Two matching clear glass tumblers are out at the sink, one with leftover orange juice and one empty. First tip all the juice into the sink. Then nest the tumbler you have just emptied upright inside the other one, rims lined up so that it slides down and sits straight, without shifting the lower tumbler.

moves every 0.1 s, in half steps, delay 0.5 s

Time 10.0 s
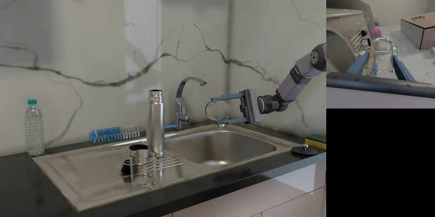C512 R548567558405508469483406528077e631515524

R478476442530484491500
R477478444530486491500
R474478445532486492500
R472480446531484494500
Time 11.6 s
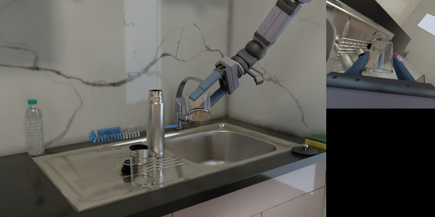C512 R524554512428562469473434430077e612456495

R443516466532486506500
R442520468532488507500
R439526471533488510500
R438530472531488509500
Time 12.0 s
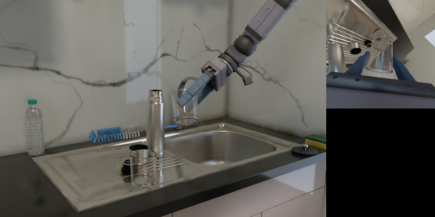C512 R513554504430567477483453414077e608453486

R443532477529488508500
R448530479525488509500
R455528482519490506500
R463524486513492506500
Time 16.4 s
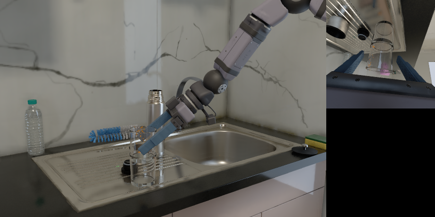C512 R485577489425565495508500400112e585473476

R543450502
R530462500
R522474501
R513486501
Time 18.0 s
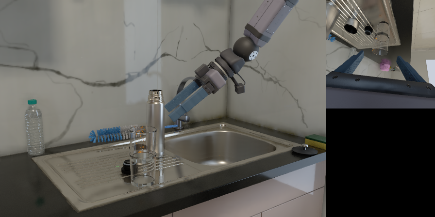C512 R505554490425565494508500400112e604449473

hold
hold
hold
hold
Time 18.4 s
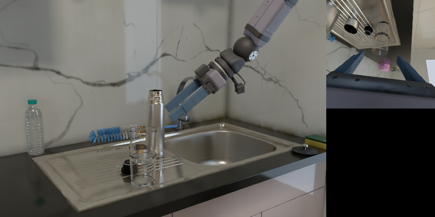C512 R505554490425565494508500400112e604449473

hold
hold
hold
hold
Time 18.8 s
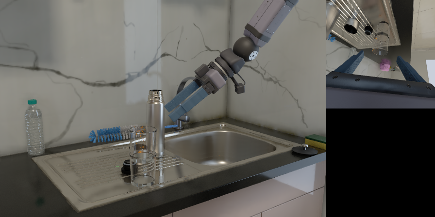C512 R505554490425565494508500400112e604449473

done
